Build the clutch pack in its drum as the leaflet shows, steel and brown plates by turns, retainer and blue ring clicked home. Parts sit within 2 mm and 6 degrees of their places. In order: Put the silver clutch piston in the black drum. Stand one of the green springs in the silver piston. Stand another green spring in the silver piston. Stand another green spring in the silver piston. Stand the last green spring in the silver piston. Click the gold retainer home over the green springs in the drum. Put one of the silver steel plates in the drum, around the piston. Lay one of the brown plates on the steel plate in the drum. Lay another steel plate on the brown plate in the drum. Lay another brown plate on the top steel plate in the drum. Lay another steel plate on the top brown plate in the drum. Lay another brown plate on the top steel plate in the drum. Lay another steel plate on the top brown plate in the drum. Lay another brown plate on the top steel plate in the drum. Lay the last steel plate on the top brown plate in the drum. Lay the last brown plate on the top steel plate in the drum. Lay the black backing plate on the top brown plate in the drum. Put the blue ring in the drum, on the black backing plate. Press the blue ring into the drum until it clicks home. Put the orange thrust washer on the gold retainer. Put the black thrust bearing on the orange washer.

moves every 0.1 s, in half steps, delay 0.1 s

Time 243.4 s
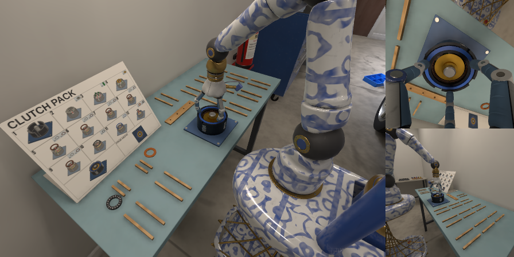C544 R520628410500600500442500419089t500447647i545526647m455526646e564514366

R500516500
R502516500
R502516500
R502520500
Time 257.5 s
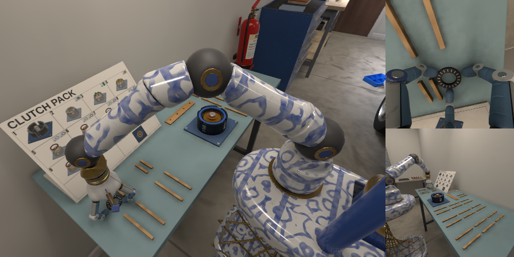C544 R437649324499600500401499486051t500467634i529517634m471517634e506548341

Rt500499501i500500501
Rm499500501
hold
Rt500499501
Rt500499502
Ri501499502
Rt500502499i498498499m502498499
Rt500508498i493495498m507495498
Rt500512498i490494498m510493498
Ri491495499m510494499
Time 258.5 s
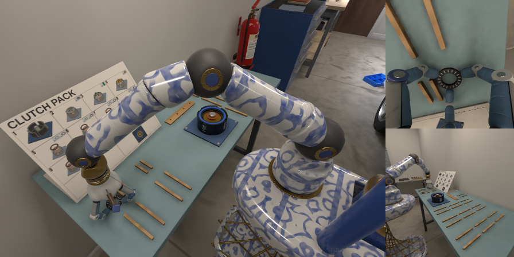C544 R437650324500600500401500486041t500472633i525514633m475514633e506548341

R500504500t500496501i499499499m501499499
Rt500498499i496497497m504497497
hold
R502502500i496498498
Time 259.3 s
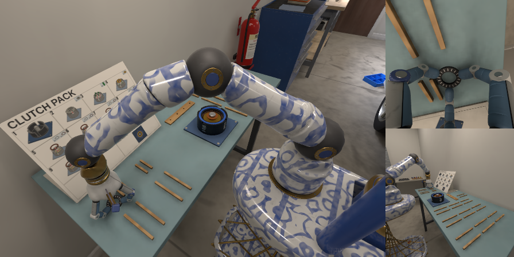C544 R437648324500600500401500486040t500470633i524513632m476513632e507547341

R511444513i494497498m506497498
R529434532t500505497i494497498
R549432550m506496497
R562440565
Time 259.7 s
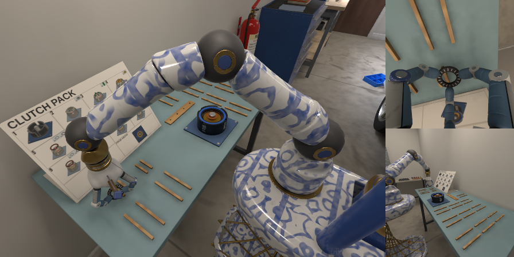C544 R443635330499600500401499486040t500470633i523513633m477513633e515537345

R571450572i494496498
R573462576
R575468578
R577474581
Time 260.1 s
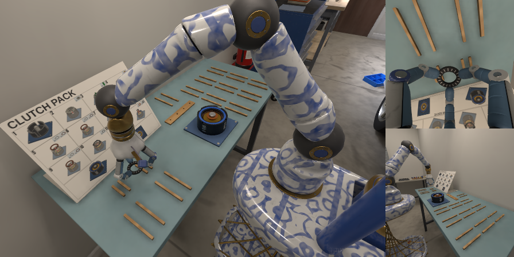C544 R458627346499600500401499486040t500470632i523513633m477513633e530525351

R575478580
R577482581
R577486581
R577490581i495495497m505495497
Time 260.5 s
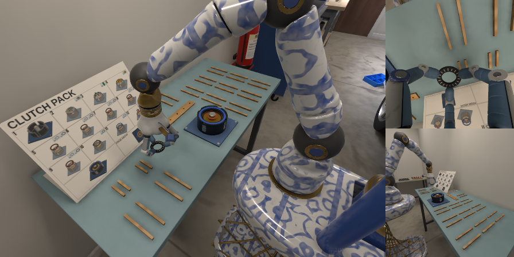C544 R475623363499600500401499486040t500470632i523513633m477513633e544517355

R577492581
R577494581
R579498581
R577500581
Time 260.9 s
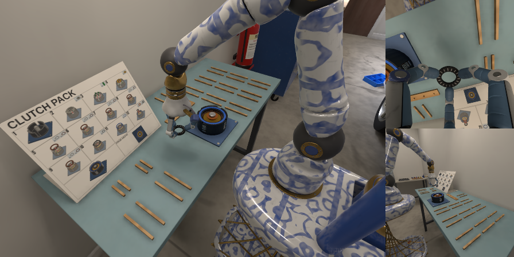C544 R491622380499600500401499486040t500470632i523513633m477513633e554514356

R577502581
R577506581
R577510580
R575516578
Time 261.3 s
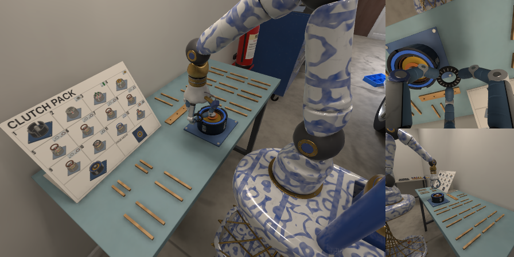C544 R508623397499600499401499486040t500470632i523513633m477513633e560512358

R569522572
R553528556
R535530537
R518520517
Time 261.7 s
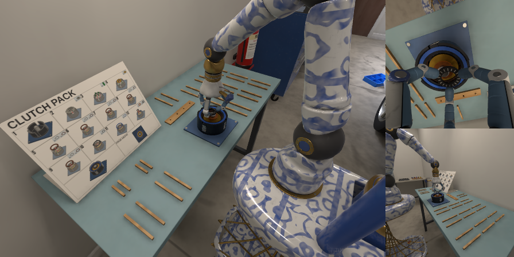C544 R519629409500600499401499486040t500470632i523513633m477513633e561514364

Rt500504498m504495497
R500500500502502500500
hold
hold
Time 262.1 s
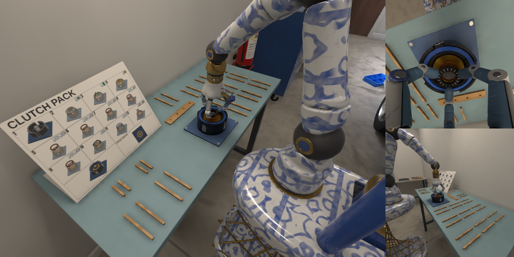C544 R520630410500600500401500487040t500470633i523512633m476511633e561514365

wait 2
R500500502
R500504502
R500510502
R500514500
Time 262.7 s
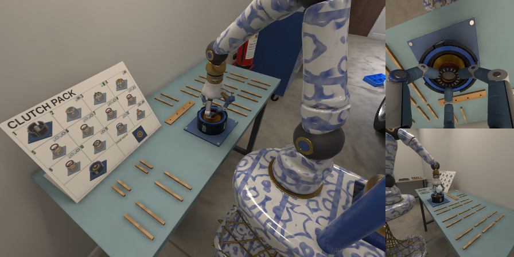C544 R520631410500600500401500487040t500470633i523512633m476511633e561514365

R500516500
R500514500
R500510502
hold
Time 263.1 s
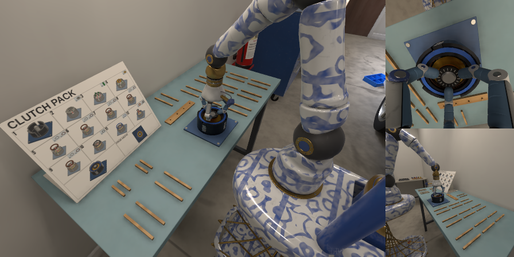C544 R520633410500600500401500487040t500469632i524512633m476511633e560515367

hold
R500502502t500504499i496497497m504498498
Rt500501499i499499499m501499499
Rt500500501i501500500m499500500
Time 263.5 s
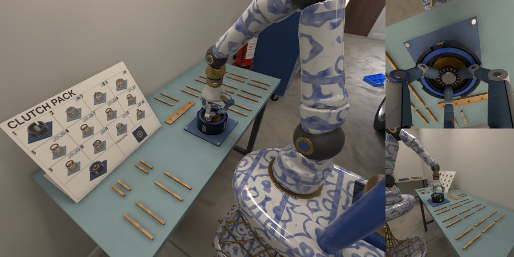C544 R520633410500600500401500487040t500469632i524512633m476511632e560515367

R500498500t500499500i501501500m498501500
R500494500t500498503i502501501
R500488500t500496504i504503500m496503500
R502472498t500494507i507505505m493505505
R508454495t500497503m494505505
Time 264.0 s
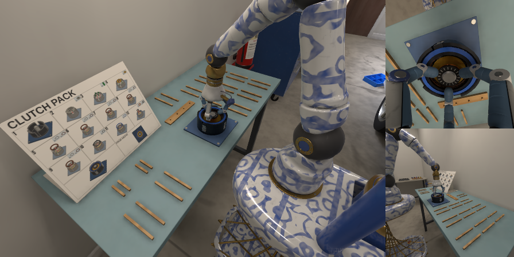C544 R520632410500600500401500487047t500466636i527514633m473513633e561514365

R519436486t500499500
R530424479m499502501
R540422472i500501500
R545424468
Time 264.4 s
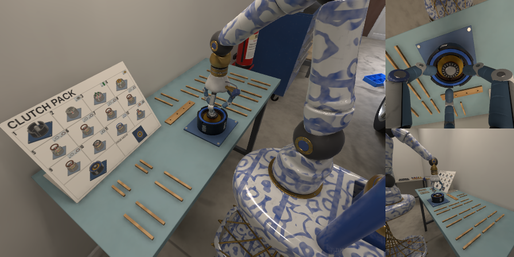C544 R525618407499600501401499487056t500464637i532517638m468517637e569510353

R551432463
R551442463
R544458470
R532476477
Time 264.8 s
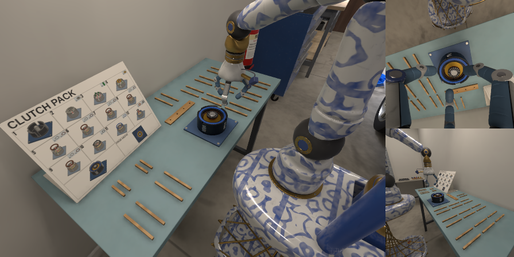C544 R535604400499600501401499487056t500464637i531518638m468518637e577508337

R517490486
R506496495
hold
hold
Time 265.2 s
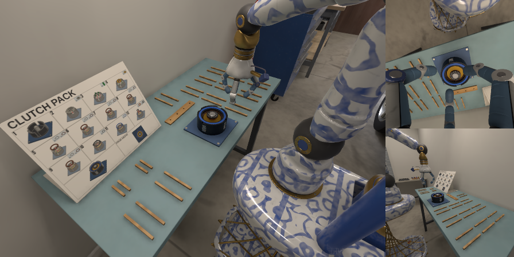C544 R538602397500600500401500487056t500464637i531518638m468518637e579508335

hold
hold
hold
hold
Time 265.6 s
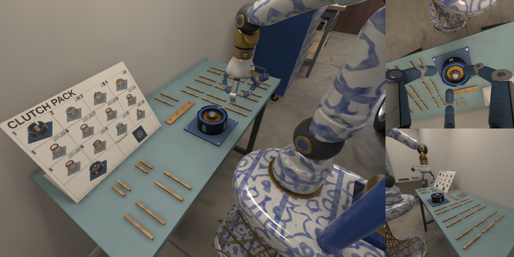C544 R538602398500600500401500487056t500464637i531518638m468518637e579508335

hold
hold
hold
hold
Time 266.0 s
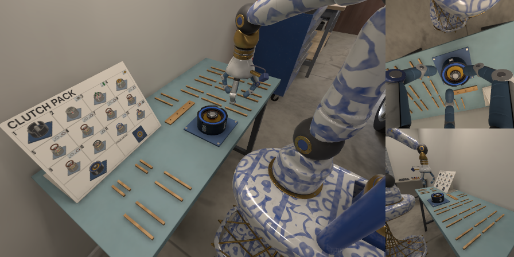C544 R538602398500600500401500487056t500464637i531518638m468518637e579508335

done
